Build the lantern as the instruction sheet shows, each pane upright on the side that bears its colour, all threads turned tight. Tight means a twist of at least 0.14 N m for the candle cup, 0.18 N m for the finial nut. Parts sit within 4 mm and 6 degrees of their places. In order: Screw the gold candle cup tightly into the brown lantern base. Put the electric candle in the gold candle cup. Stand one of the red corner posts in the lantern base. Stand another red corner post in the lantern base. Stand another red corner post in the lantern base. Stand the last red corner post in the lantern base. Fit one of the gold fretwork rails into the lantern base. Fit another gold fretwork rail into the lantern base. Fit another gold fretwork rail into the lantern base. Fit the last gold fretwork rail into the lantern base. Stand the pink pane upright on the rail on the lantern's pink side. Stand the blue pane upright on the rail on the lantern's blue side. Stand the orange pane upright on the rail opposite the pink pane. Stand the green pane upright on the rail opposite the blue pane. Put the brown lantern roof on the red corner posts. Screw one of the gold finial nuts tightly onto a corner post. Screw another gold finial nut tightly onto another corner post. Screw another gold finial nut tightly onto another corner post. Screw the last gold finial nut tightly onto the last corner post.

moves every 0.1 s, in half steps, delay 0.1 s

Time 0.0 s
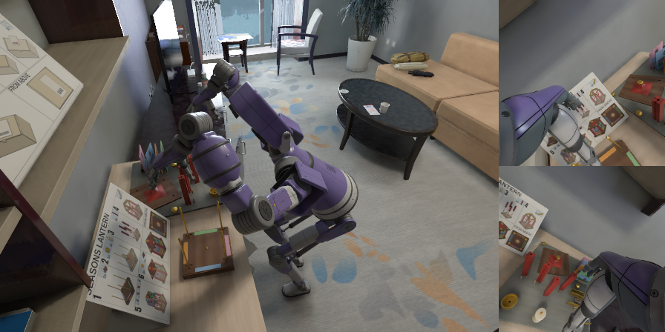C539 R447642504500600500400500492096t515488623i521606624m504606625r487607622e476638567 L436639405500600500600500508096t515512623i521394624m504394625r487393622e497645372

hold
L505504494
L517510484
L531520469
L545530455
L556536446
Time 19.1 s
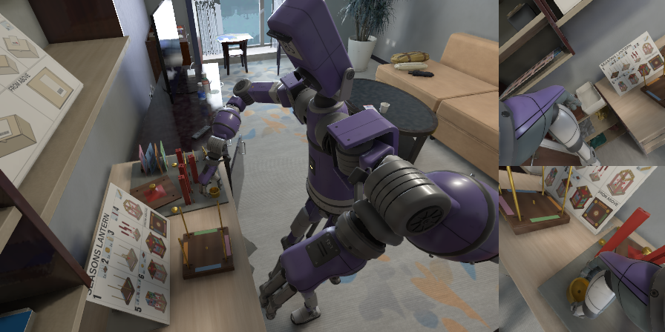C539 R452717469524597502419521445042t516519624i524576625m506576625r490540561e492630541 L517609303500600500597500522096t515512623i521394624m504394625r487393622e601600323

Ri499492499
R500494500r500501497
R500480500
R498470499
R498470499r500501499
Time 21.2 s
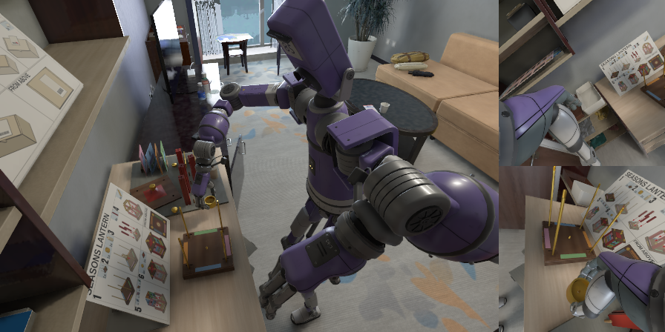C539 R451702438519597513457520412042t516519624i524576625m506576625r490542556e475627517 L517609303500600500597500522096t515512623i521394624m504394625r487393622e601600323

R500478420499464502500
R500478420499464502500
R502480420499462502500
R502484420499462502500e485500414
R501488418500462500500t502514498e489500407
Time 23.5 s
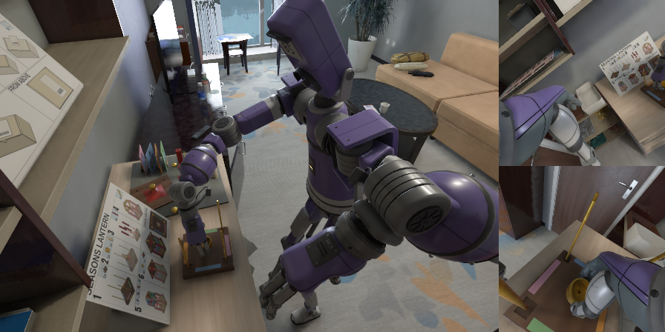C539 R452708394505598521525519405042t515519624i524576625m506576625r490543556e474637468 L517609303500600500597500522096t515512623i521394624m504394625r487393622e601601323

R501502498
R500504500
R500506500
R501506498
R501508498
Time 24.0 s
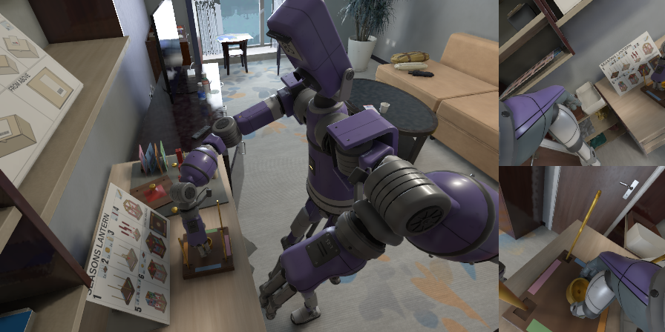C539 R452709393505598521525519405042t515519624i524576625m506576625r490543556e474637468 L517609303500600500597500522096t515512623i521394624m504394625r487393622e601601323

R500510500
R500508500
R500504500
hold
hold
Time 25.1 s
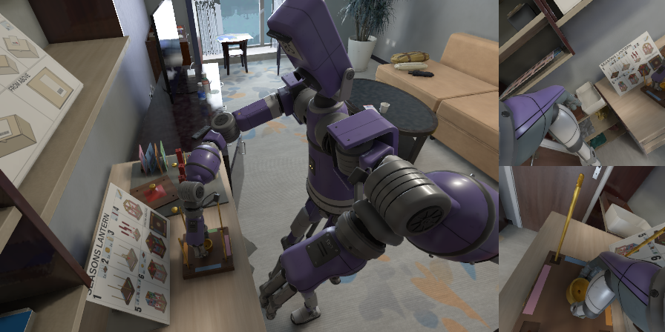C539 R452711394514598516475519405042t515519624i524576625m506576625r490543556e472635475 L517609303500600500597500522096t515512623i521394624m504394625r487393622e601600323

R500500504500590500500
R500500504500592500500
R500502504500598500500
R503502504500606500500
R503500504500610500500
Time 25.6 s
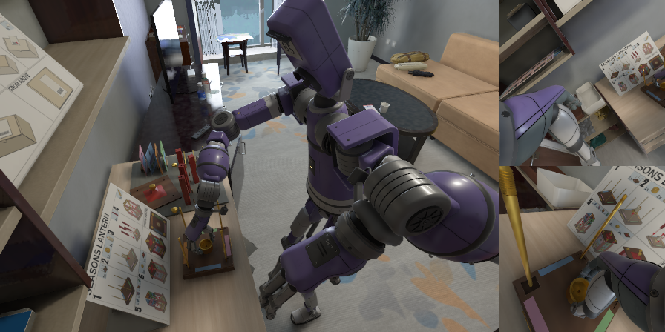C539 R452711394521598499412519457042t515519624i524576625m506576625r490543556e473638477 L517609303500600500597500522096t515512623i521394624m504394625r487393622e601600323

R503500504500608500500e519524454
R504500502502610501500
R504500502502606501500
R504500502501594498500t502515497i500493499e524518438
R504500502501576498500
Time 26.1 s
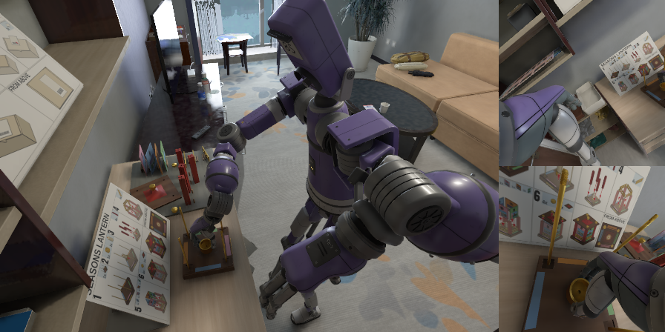C539 R452711394512598482413519546042t514519624i524576625m506576625r490543556e479645464 L517609303500600500597500522096t515512623i521394624m504394625r487393622e601600323

R503500499502544501500
hold
hold
R500500500501500498500t503514497
R500502500t501507499i500497499m500496499
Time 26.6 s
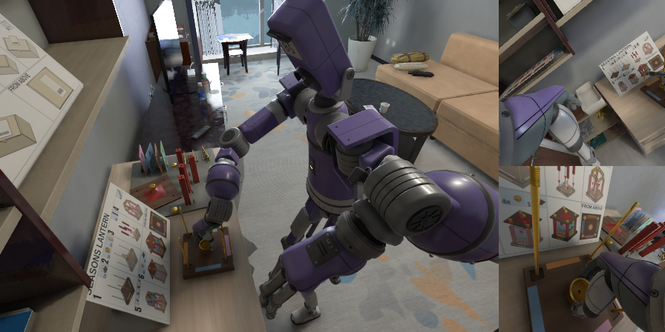C539 R453711394508598481423519562042t515519624i524576625m506576625r490543556e481645460 L517609303500600500597500522096t515512623i521394624m504394625r487393622e601600323

Rt499500500i500501500m500501500
R500500500500498500500t500499500
R500500500500492500500t500499500i500502500m500502500
R498502499500468500500t500498500i500502500m500502500
R498502499498440499500t500497500i500503500m500503500
R496500500498416499500t500494500i500505500m500504500r500498504e471482557
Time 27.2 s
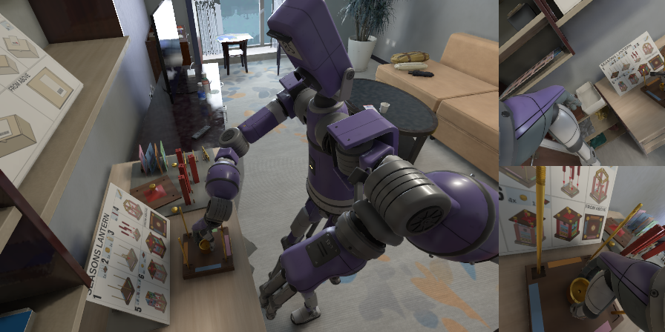C539 R453711393513598483412519542048t515516624i524579625m506579625r490543556e479645465 L517609302500600500597500522096t515512623i521394624m504394625r487393622e601600323

R496500500498402499500i500503500r500499505
R496500498498394499500r500499505e476474557
R497500496498392499500r500499506
R497498496499394497500
R500502496499396497500r500499504e487478521
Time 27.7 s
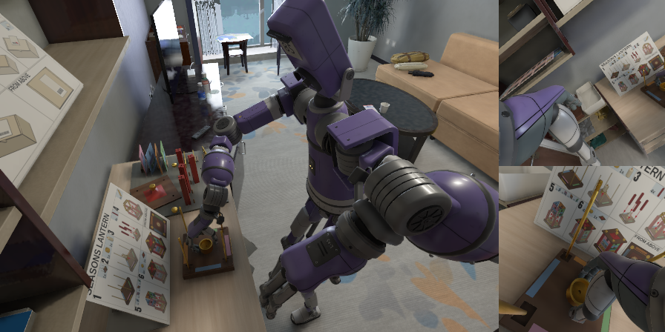C539 R452711394522598499410520462056t515511624i524582625m506582625r490541563e473639477 L517609303500600500597500522096t515512623i521394624m504394625r487393622e601600323

R500500496498402499500i499500500
R500500496499408497500e496484491
R499500497499410497500
R500500496499410497500
R502500496500412500500
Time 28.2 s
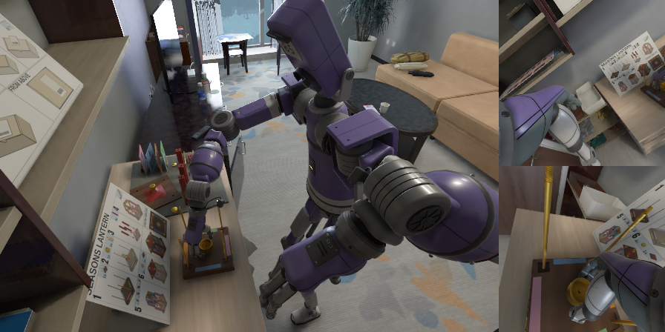C539 R452711393517597516470521407056t515511624i523582625m506582625r490540566e473637474 L517609303500600500597500522096t515512623i521394624m504394625r487393622e601601323

R504500496500416500500
R505500498500430500500
R504500500500460500500
hold
hold
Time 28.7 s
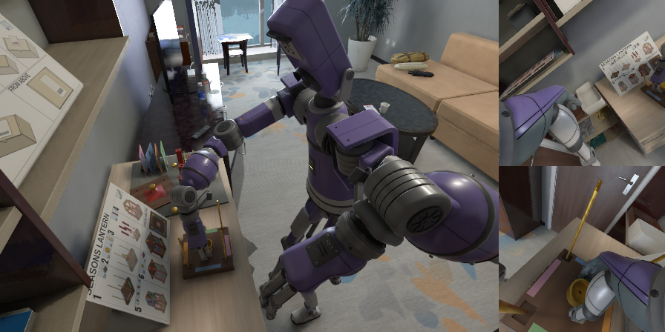C539 R452711393506597523525521405056t515511624i523582625m506582625r490540566e476639465 L517609302500600500597500522096t515512623i521394624m504394625r487393622e601601323

hold
hold
R498500499t500501500i500499500m500499500
Rt500505500i500493500m500493500
R500500500500502500500i500490500m500495500
Rt500505500i500495500m500495500
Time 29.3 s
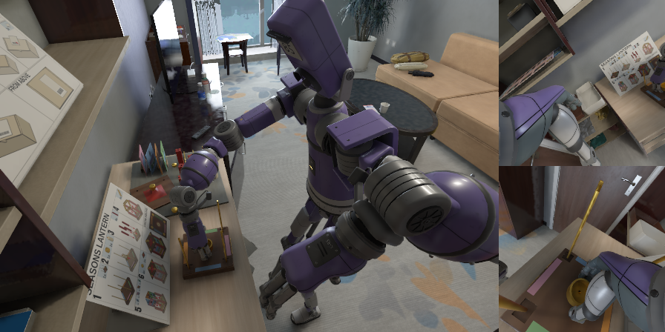C539 R452711393506597523525521405050t515514624i523579625m506579625r490540566e476639465 L517609303500600500597500522096t515512623i521394624m504394625r487393622e601601323

Rt500504500i500496500m500495500
R500502500500506500500t501502500i500499500m500499500
R497502501500532500500t501508499i500495499m500497499r500500498e491492522
R496500503500560500500t501514498i499493499m500495498r500500497
R496500503500580500500t502516498i499492499
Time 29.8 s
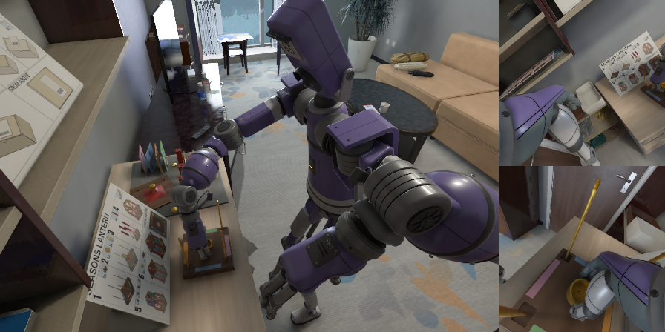C539 R452711393510597522509521403044t515516624i524575625m506575625r490540565e474638470 L517609302500600500597500522096t515512623i521394624m504394625r487393622e601600323

R498500504500588500500t501516497i499490498m500492498r500500497e487492547
R498500504501594498500r500500497e499518542
R498500504498596499500e512542533
R497500505500602500500r500500497
R499500506500606500500
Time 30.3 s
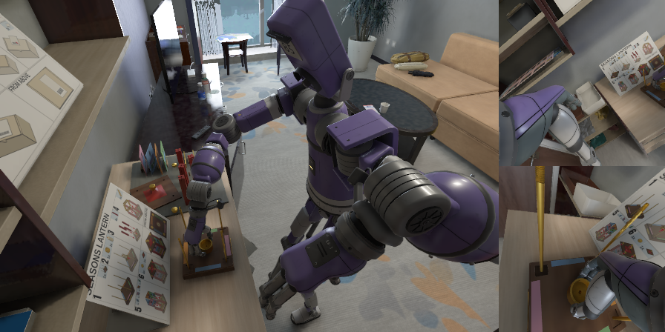C539 R452711393523597507435521427042t514518624i524575625m507575625r490540561e475642479 L517609303500600500597500522096t515512623i521394624m504394625r487393622e601600323

R500500504500608500500
R500500504500610500500t502515498i498490499r500501498
R503500504500608500500
R503498504500606500500e521520445
R503500504500602500500r500501498e517506439
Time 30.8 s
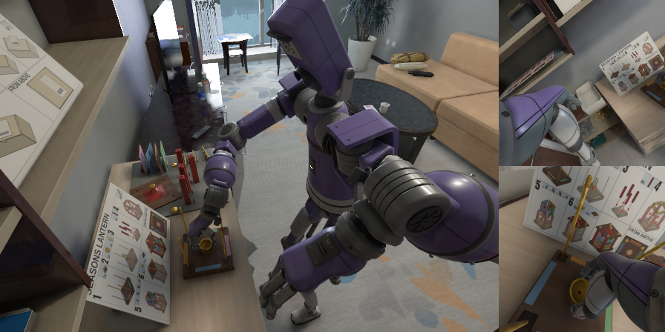C539 R452711394519597485403521512042t515517624i524575626m507574625r490541557e480650471 L517609303500600500597500522096t515512623i521394624m504394625r487393622e601600323

R504500502501588498500
R504498502501564498500e512494454
R502500501500530500500
hold
hold
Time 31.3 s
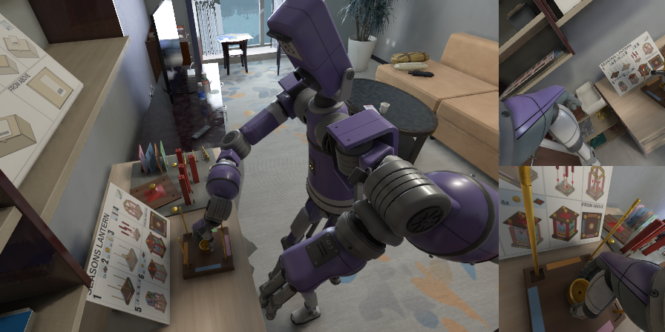C539 R452711394508597477424521562042t515517624i524574626m507574625r490542556e482649462 L517609303500600500597500522096t515512623i521394624m504394625r487393622e601600323

hold
Rt501508499i499495499m500497499
Rt499500500i500499500m500499500
R500498500500498500500t500499500i500501500m500501500
R501500498500492500500t500499500i500502500m500502500
R501500498500468500500t500498500i500502500m500503500
R498500499500440500500t500497500i500503500m500503500
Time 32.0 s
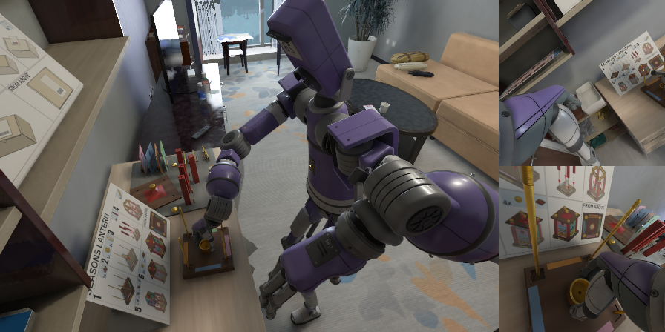C539 R452711394510597478418520554047t515515625i524577626m507577625r490542556e481649464 L517609303500600500597500522096t515512623i521394624m504394625r487393622e601600323

R496500500501414498500t500495500i500506500m500506500r500499504e473482554
R496500498501400498500t500497500m500505500r500498506
R497500496500394500500i500503500r500498506e476474553
R498500495498394499500r500499506
R498500495498392499500
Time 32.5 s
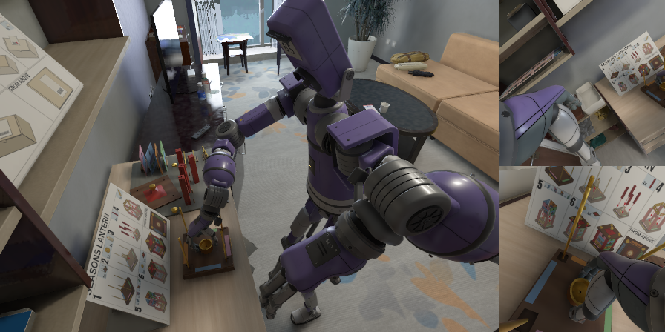C539 R452711393523597495406521471056t515511625i524582626m507582625r490540562e475643477 L517609303500600500597500522096t515512623i521394624m504394625r487393622e601600323

R500500496498394499500r500500503
R499500497500398500500r500500502e488472501
R499500497500404500500
R500500496500408500500m500501501
R503500495500406500500
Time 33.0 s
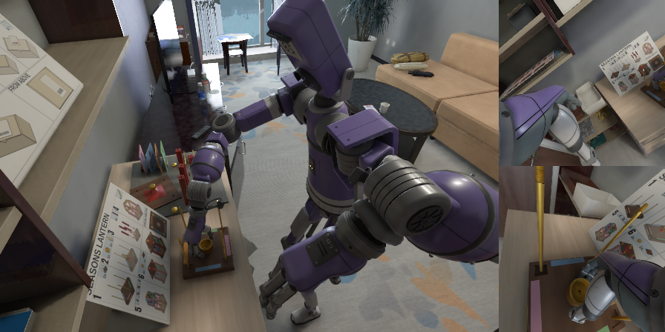C539 R452711393519597515464521409056t515511625i524582626m507582625r490540566e473639476 L517609303500600500597500522096t515512623i521394624m504394625r487393622e601600323

R504500497500408500500
R505500498500416500500
R505500498498436499500
R503500499500464500500
Rm499501500
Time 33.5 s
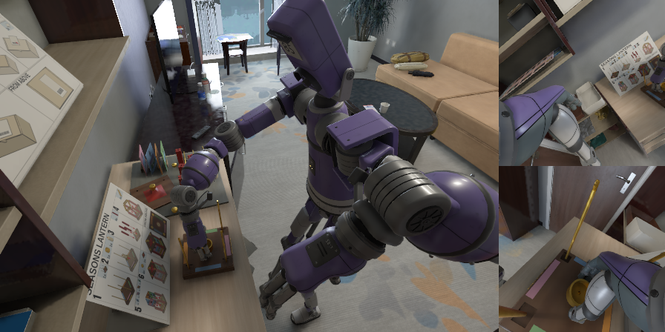C539 R452711393507597523524520405057t515511625i524582626m506582625r490540566e477641465 L517609302500600500597500522096t515512623i521394624m504394625r487393622e601600323

hold
hold
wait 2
R497502501m501500500
hold
R499502502
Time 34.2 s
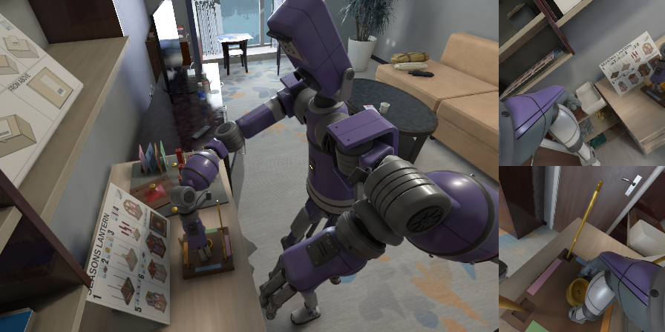C539 R452711393506597523525521405057t515511625i524582626m506583625r490540566e477641465 L517609303500600500597500522096t515512623i521394624m504394625r487393622e601600323

hold
hold
Rt500502500i500498500m500498500
R500502500500502500500t500508500i500493500m500492500
Rt501502500i500499500m500499500
Rt501507499i499497499m500497499r500500499
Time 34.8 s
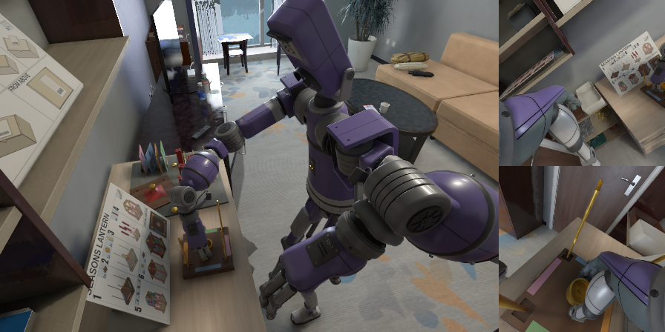C539 R452711393506597523524521405048t515515625i524578626m507578625r490540566e477641465 L517609303500600500597500522096t515512623i521394624m504394625r487393622e601600323

R500500500500502500500t501513498i499494499m500494499r500500497
R500500500500506500500t501517498i499491499m499491499
R498498499500532500500t501514498r500500497e490492524
R497498501500560500500t501515497i499491499m500493499r500500497
R496500503500578500500t501516497
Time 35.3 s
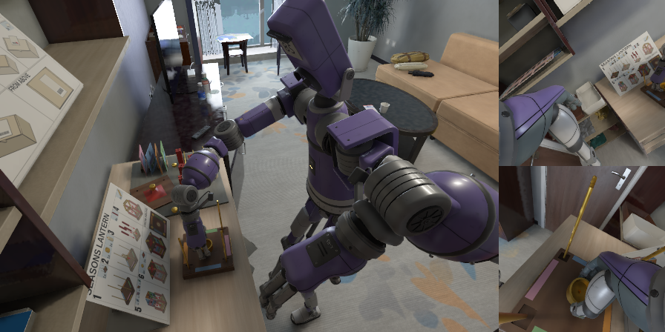C539 R452711393511597521503521402042t515519624i524576625m506575625r490540562e475640470 L517609303500600500597500522096t515512623i521394624m504394625r487393622e601600323

R496500503500590500500r500500497
R496500503500592500500r500500497
R498500504498592499500
R498500504499596497500r500501498
R498500504501604498500
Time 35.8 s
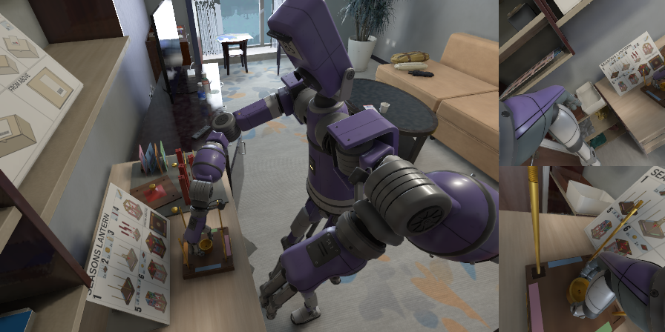C539 R452711394523597506430521432041t515519624i524576625m507575625r490540558e473639479 L517609303500600500597500522096t515512623i521394624m504394625r487393622e601600323

R498500504500606500500
R498500504500608500500r500501499
R501500503500606500500e517522457
R501500503500608500500
R501500503500604500500t502516497i499493499r500501499
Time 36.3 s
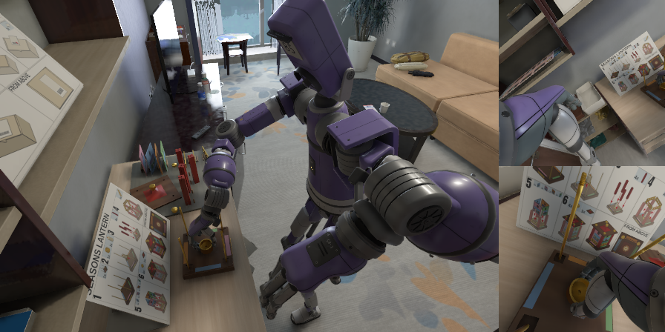C539 R452711394518597483404521519041t514518624i524575625m507574625r490542557e477645471 L517609303500600500597500522096t515512623i521394624m504394625r487393622e601600323

R501500503500590500500e523514445
R501500503502566501500
R499498502503534499500
R497498501501510498500
hold
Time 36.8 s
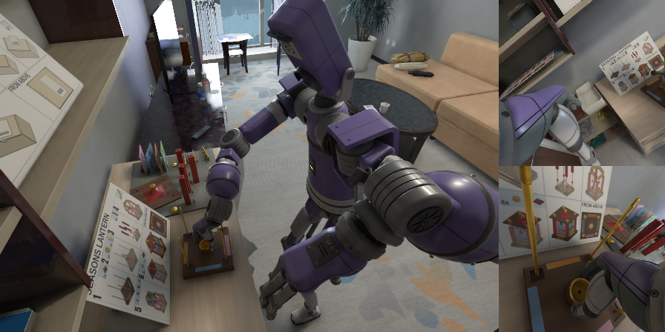C539 R452711394508597478424520562041t514518624i524575625m507574625r490543556e481647462 L517609302500600500597500522096t515512623i521394624m504394625r487393622e601600323

R497500501
Rt502509499i500496499m500497499
Rt500501500i500499500m500499500
R497500501500498500500t500499500i500501500m500501500
Rt500499500i500502500m500502500
R498500499500484500500t500499500i500503500m500503500
R498500499501456498500t500499500i500504500m500503500
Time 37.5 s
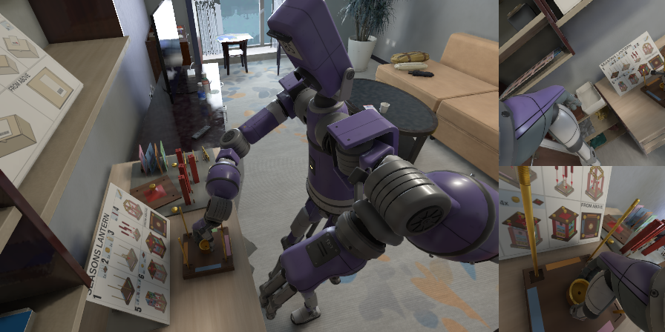C539 R452711394509597478421520558046t514515625i524577625m507576625r490543556e481647463 L517609303500600500597500522096t515512623i521394624m504394625r487393622e601600323

R496500498501428498500t501495500i500506500m500506500r500499503
R496500498498408499500t501495500r500498506e472480555
R497500496498398499500t501497500r500498508
R499500497500392500500
R500500496500392500500t500501500m500502501r500500504e483474538
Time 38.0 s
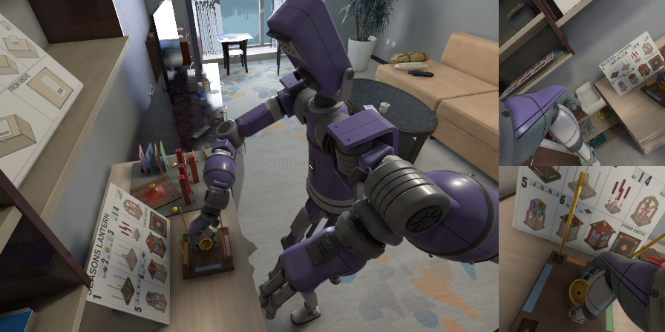C539 R452711394522597492403520484056t515511625i524582625m506581625r490540564e475643475 L517609303500600500597500522096t515512623i521394624m504394625r487393622e601600323

R500500496501392498500
R500500496499394497500
R500502496498400499500m500502500r500500501e492480498
R500500496498406499500
R503500495500410500500m500503500
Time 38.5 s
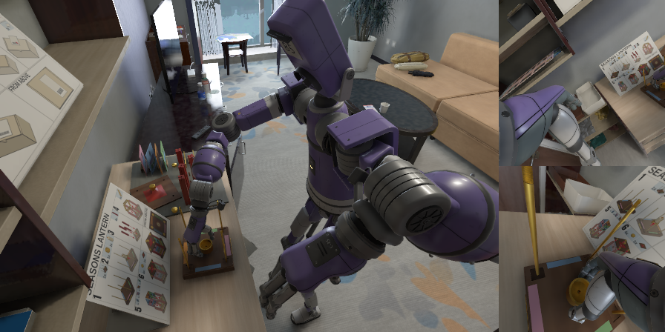C539 R452711394520597513454521414056t515511625i524583625m506581625r490540566e473637477 L517609303500600500597500522096t515512623i521394624m504394625r487393622e601600323

R504500496500406500500
R504500497500410500500m500502501
R505500498500418500500
R503500499500444500500
R502502501m500501500
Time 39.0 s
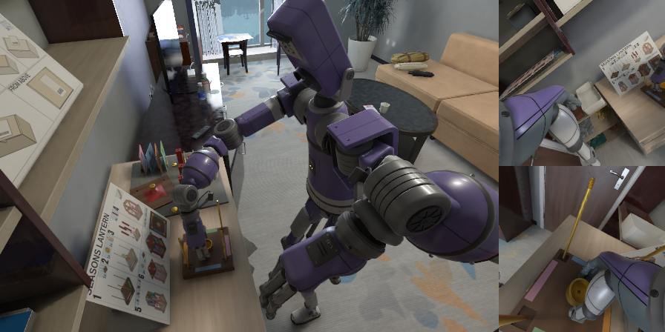C539 R452711393507597523522520405057t515511625i524583625m506583626r490540566e476640466 L517609303500600500597500522096t515512623i521394624m504394625r487393622e601600323

R500502500500494500500
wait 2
Rt500501500i500499500m501500500
Rt500506500i500493500m500494500
Rt500501500i500497500m500496500
R499500502502502501500t500505500i500498500r500500499
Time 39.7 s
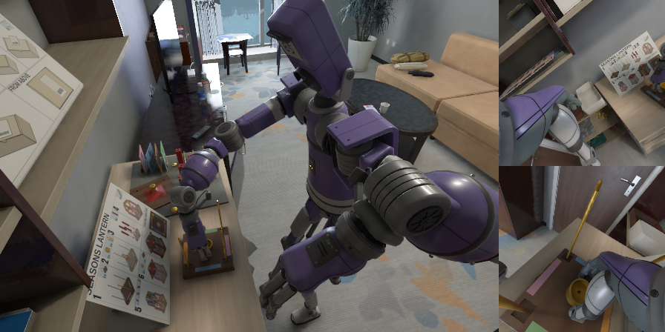C539 R452711393507597523525520405051t515514625i524579625m506580625r490540566e476640465 L517609303500600500597500522096t515512623i521394624m504394625r487393622e601600323

Rt501511498i499495499m500495499r500500497
R499500502500506500500t501517497i499492499m500493498
R497500501500532500500t501515497i499492499m500493498r500500497e491494527
R498500499500560500500t501515497i499492499m500493499r500500497
R497500501500578500500i499492499
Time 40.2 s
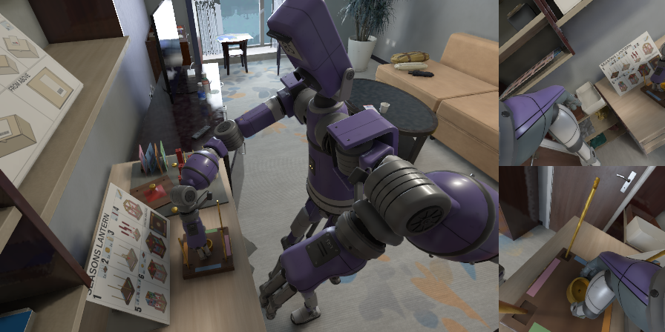C539 R452711394510597522509521403041t515519624i524576625m506575624r490541563e475639470 L517609303500600500597500522096t515512623i521394624m504394625r487393622e601600323

R497500501498588499500r500500497
R497500501498594499500r500500497e496510543
R498500504500596500500m500495499
R498500504500600500500r500501497
R498500504500606500500
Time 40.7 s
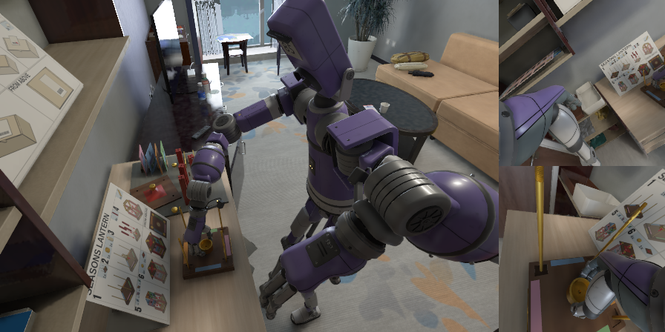C539 R452711394522597508435521427041t515519624i524575625m506575625r490541558e474641479 L517609303500600500597500522096t515512623i521394624m504394625r487393622e601601323

R498500504500608500500
R499500502500610500500r500501499
R499500502500610500500e519522454
R501500503500610500500
R501500503500602500500t504516497r499501500
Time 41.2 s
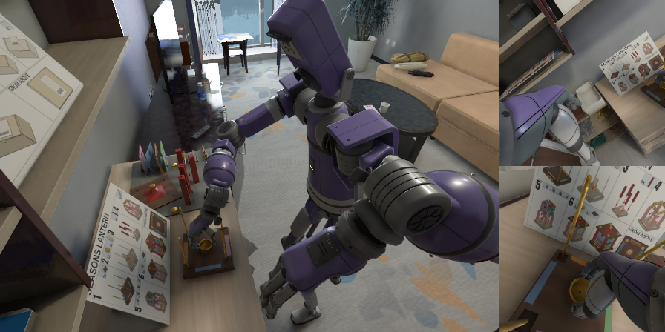C539 R452711394519597485403521511041t514519624i523575625m506575625r490542556e478647471 L517609303500600500597500522096t515512623i521394624m504394625r487393622e601600323

R501500503501588498500e524512443
R499500502503564499500
R499500502503530499500
hold
R497500501500502500500
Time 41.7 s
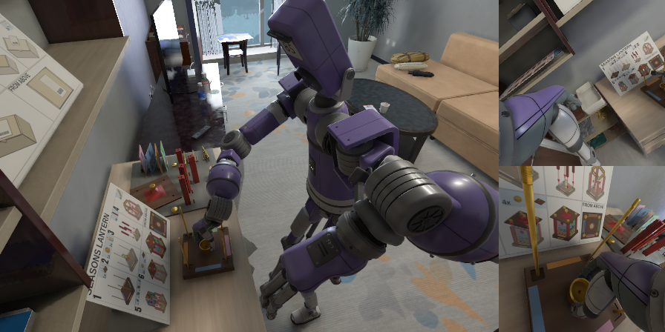C539 R452711394508597477423521561041t514519624i523575625m506575625r489543556e482649463 L517609302500600500597500522096t515512623i521394624m504394625r487393622e601600323

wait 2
Rt502508499i500497499m500497499
Rt500499500i500499500m500499500
R497498501501498498500i500501500m500501500
R497498501501492498500t500499500i500502500m500502500
R498500499501468498500t500499500i500503500m500503500
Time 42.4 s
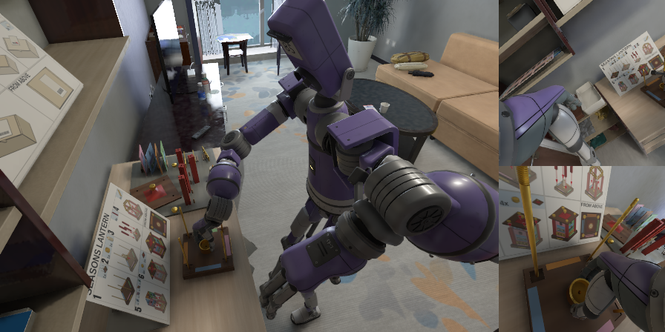C539 R452711394508597477423521561044t514516624i523576625m506575625r489543556e482649463 L517609303500600500597500522096t515512623i521394624m504394625r487393622e601600323

R496502498500440500500t500498500i500503500m500503500
R496500500500414500500t501495500i500505500m500505500r500498504e473484554
R496500498500400500500t501495500r500499505
R499500497501394498500m500504500r501499505
R500500496501392498500t500499500r501499505e480472544
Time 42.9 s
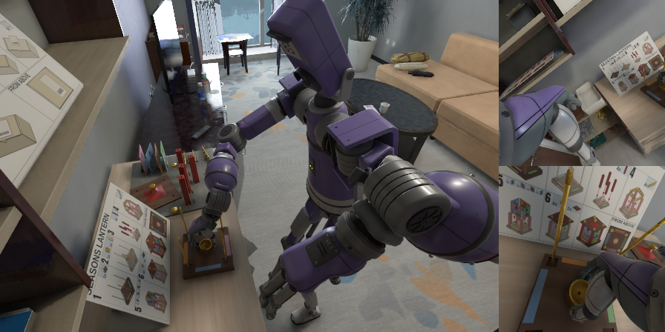C539 R452711394520597488402520499055t515511624i524581625m506581625r489542560e476645475 L517609303500600500597500522096t515512623i521394624m504394625r487393622e601601323

R500500496498394499500r501499505
R500500496498396499500r500499504
R500500496500400500500e491474500
R499500497500402500500
R500500496500406500500m500500501
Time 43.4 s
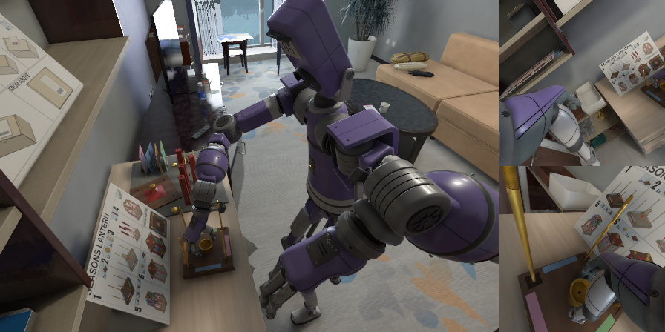C539 R452711393521597510443521420056t515511624i524582625m506582625r490540566e473639478 L517609303500600500597500522096t515512623i521394624m504394625r487393622e601600323

R502500496500408500500
R504500497500410500500
R505500498498416499500m500501500
R505500498498436499500
R503500499500466500500
